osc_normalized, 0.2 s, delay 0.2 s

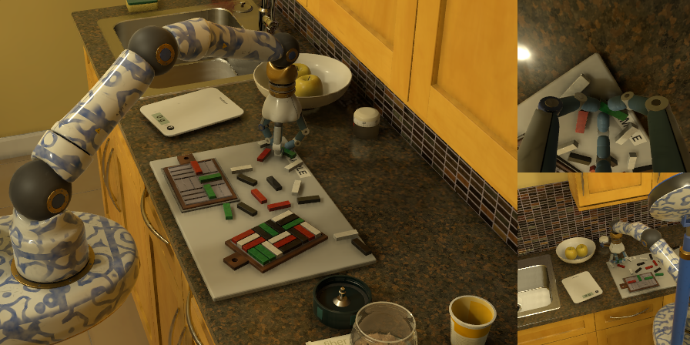R 615 219 17, 0 -1 -100, 48 -88 1, 14, tips 0 -15 133, 14 7 133, -14 7 134. Base. Camera 12 -1372 1056, 27 79 -54, 94 -33 -1

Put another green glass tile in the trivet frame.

[-0.038, -0.001, 0.067, 0.000, 0.001, 0.055, 0.84, 0.000, 0.000, 0.000, 0.000, 0.000, 0.000, 0.000, 0.000, 0.000, 0.000, 0.000, 0.000]
